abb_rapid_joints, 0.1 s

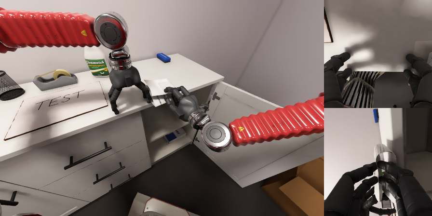R joints 118 24 -122 129 -24 -63 -50, 548 90 857, 71 71 0, -10 10 -99, 0, tips 16 -5 147, 18 6 148, -18 6 148, -18 -7 148. L joints 137 53 -108 121 -71 87 19, 468 227 834, 0 0 -100, 70 -71 0, 109, tips 18 63 146, 18 -63 146, -18 -64 146, -18 64 147. Torso joints 197. Head 16 44. Camera 190 23 1119, 69 20 -70, 28 -96 0
T_ROB_R: MoveAbsJ [118.1,24.0,-122.0,129.2,-24.2,-63.1,-50.2], vmax, fine, tool0;
T_ROB_R: g_MoveTo 0.0;
T_ROB_R: Set_thumb [15.7,-5.2,147.2];
T_ROB_R: Set_index [18.4,5.9,147.6];
T_ROB_R: Set_middle [-18.4,6.4,147.8];
T_ROB_R: Set_ring [-18.4,-6.8,147.7];
T_ROB_L: MoveAbsJ [137.3,53.2,-107.9,120.5,-70.6,87.5,18.7], vmax, fine, tool0;
T_ROB_L: g_MoveTo 109.5;
T_ROB_L: Set_thumb [18.2,62.9,146.5];
T_ROB_L: Set_index [18.4,-62.6,146.5];
T_ROB_L: Set_middle [-18.4,-63.7,146.3];
T_ROB_L: Set_ring [-18.4,64.3,146.8];
Set_torso [196.9];
Set_head [16.0,44.1];

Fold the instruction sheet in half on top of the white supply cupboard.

T_ROB_R: MoveAbsJ [119.4,22.0,-124.1,129.0,-24.5,-64.9,-55.3], vmax, fine, tool0;
T_ROB_R: g_MoveTo 0.1;
T_ROB_R: Set_thumb [18.9,27.2,124.6];
T_ROB_R: Set_index [18.4,-38.0,112.9];
T_ROB_R: Set_middle [-18.4,-37.4,113.0];
T_ROB_R: Set_ring [-18.4,37.3,112.7];
T_ROB_L: MoveAbsJ [137.2,53.1,-108.0,120.4,-70.7,87.5,18.6], vmax, fine, tool0;
T_ROB_L: g_MoveTo 109.2;
T_ROB_L: Set_thumb [18.2,62.5,146.5];
T_ROB_L: Set_index [18.4,-63.6,147.0];
T_ROB_L: Set_middle [-18.4,-63.6,146.4];
T_ROB_L: Set_ring [-18.4,64.3,145.8];
